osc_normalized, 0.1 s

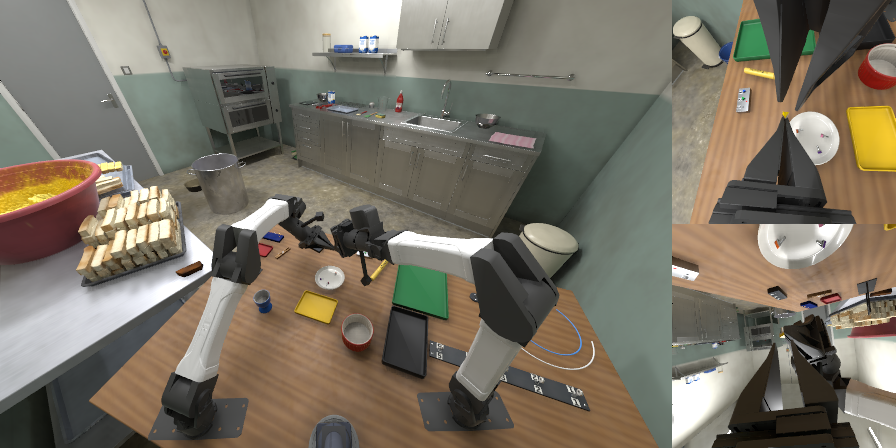R 460 -26 987, 69 53 -49, -63 78 -6, 19. L 480 -3 968, -19 -75 -63, -85 45 -28, 2. Camera -74 -2 1508, 79 -2 -62, -2 -100 0

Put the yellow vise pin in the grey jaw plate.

[0.014, 0.008, -0.021, -0.005, -0.005, 0.004, 0.50, 0.000, 0.000, 0.000, 0.000, 0.000, 0.000, 1.00]
